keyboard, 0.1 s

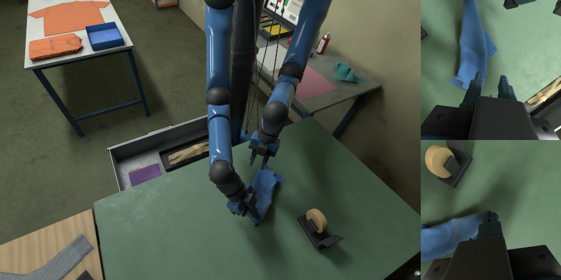R 165 742 263, 55 78 -30, -51 3 -86, 2. L 188 689 442, -10 97 -22, -91 0 42, 32. Base. Camera 1007, 1 78 63, 100 -2 0

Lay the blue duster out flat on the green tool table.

R> z3 L> f10
